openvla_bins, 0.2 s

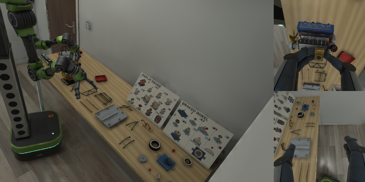R -324 7 1263, 37 91 19, -62 40 -68, 126, tips 0 -75 146, 12 74 147, -12 74 147. L -575 -279 1804, -13 83 54, 69 -31 65, 18, tips 0 18 144, 12 -18 146, -12 -18 146. Base. Camera 1153, 16 -79 -60

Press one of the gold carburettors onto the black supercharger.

128 128 128 128 128 128 255 128 128 128 128 128 128 128 128 128 129 125 126 128 128 128 7 128 128 128 128 128 128 128 128 128 128 128 128
